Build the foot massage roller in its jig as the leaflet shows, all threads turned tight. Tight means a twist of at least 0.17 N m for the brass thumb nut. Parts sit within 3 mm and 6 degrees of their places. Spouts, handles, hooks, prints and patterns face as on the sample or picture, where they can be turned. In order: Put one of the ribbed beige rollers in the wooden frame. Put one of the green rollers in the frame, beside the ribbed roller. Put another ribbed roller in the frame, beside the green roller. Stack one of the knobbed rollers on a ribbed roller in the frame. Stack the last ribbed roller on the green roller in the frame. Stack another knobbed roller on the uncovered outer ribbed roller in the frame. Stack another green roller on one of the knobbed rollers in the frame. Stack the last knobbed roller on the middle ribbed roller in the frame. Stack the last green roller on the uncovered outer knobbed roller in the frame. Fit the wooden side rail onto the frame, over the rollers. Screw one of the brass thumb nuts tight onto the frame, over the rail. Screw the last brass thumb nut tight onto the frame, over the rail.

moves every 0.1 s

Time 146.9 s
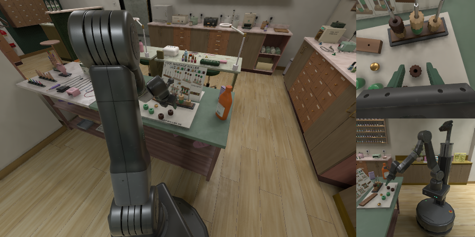C543 R488631415522587545590500455049e466518322 E468543

hold
hold
R500510498
R499521498
R499525499
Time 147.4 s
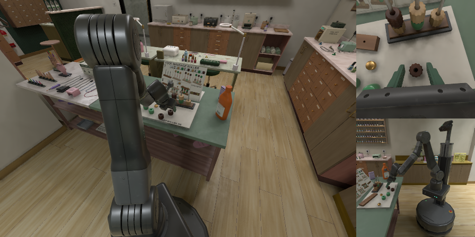C543 R487637415522587544590500455049e465520325 E468543

R500522499
R500512498
R500503498
hold
R500499500501500500460
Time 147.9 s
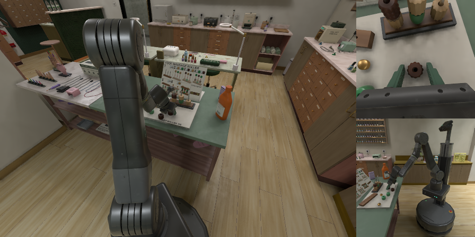C543 R487642414522587545590500455049e466522329 E468543

R499500500501500500460
R500500499500500500460
hold
R500499499500500500460
R499499499500500500490
R499499499500500500490
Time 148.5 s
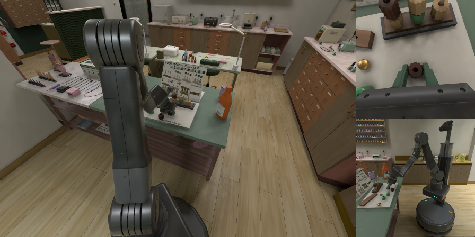C543 R487642414522587545590500456033e466522329 E468543

R500499499500500500490
hold
hold
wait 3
R500489499
R500478500
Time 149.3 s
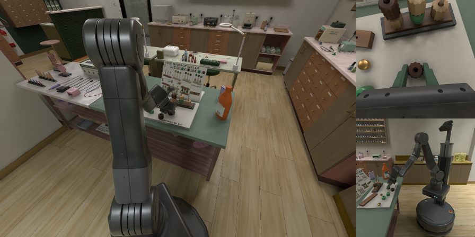C543 R487641414522587545590500456033e466522328 E468543

R503466502500499500500
R507458505500498500500
R512455508500498500500
R516455511500498500500
R519457514500498500500
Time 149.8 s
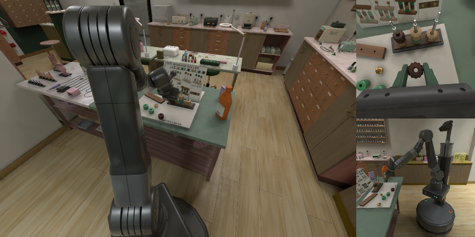C543 R492619418520587545591500458033e467516317 E468543

R521460516500498499500
R526467520500497499500
R532477523500497500500
R535492525500497500500
R534504525
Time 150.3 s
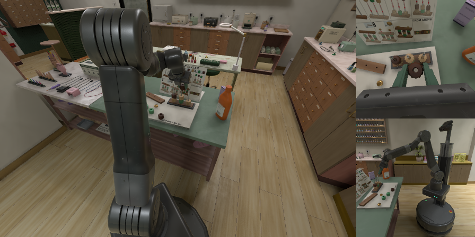C543 R508605430518587546593500463033e473518321 E468543

R527509520501498500500
R517508513
R508504505
hold
hold
